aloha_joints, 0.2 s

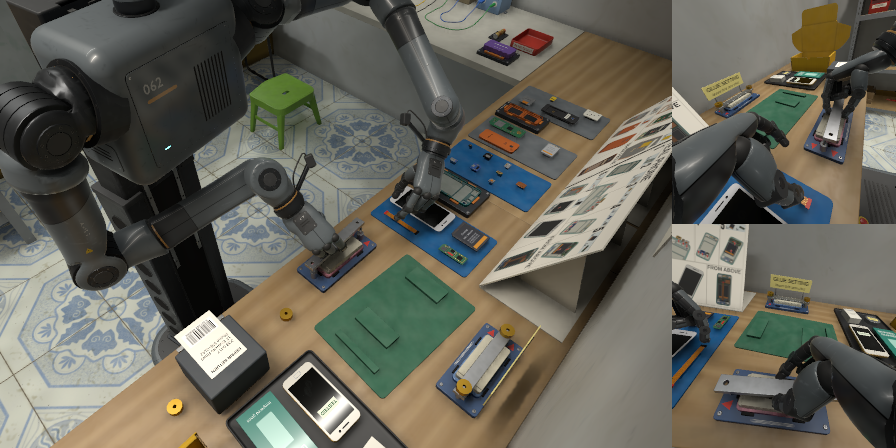R joints -5 9 -68 114 -35 -80 100, 357 96 60, 11 44 -89, 91 -41 -9, 8, tips 15 29 124, 25 62 125, 6 45 64, -14 43 56. L joints 46 87 -72 107 138 -45 -46, 429 264 76, -37 -28 -88, -61 79 0, 38, tips 17 -9 124, 27 -83 125, 6 -44 75, -13 -40 67. Torso joints 750. Base. Camera 682 -429 819, -35 57 -75, 84 54 2
[0.794, 1.526, -1.256, 1.860, 2.402, -0.780, -0.797, 0.39, 0.017, -0.009, 0.124, 0.027, -0.083, 0.125, 0.006, -0.044, 0.075, -0.013, -0.040, 0.067, -0.093, 0.161, -1.184, 1.983, -0.605, -1.400, 1.739, 0.08, 0.015, 0.029, 0.124, 0.025, 0.062, 0.125, 0.006, 0.045, 0.064, -0.014, 0.043, 0.056, 0.750, 0.000, 0.000, 0.000]

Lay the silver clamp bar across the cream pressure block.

[0.795, 1.525, -1.256, 1.860, 2.401, -0.779, -0.795, 0.39, 0.017, -0.009, 0.124, 0.026, -0.083, 0.125, 0.006, -0.044, 0.074, -0.013, -0.040, 0.067, -0.092, 0.161, -1.181, 1.983, -0.601, -1.399, 1.735, 0.00, 0.022, 0.054, 0.116, 0.023, 0.039, 0.115, 0.006, 0.045, 0.064, -0.013, 0.042, 0.057, 0.750, 0.000, 0.000, 0.000]
